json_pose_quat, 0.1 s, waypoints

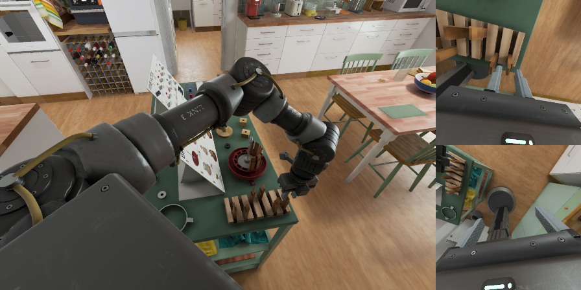R 322 -216 494, 0 0 -100, 0 -100 0, 110. L 537 57 117, 0 0 -100, 75 -66 0, 28. Base. Head 38 46. Camera 114 50 736, 54 43 -73, 62 -78 0
{"right": {"position": [0.322, -0.216, 0.494], "rotation": [0.001, -1.000, 0.001, 0.000], "gripper": 0.110}, "left": {"position": [0.537, 0.057, 0.117], "rotation": [0.002, -0.911, -0.411, -0.001], "gripper": 0.028}, "base": [0.000, 0.000, 0.000], "head": [0.670, 0.811]}

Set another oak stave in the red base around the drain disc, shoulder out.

{"right": {"position": [0.321, -0.215, 0.495]}, "left": {"position": [0.536, 0.057, 0.113], "rotation": [0.001, -0.911, -0.412, -0.001], "gripper": 0.029}, "base": [0.000, 0.000, -0.001]}
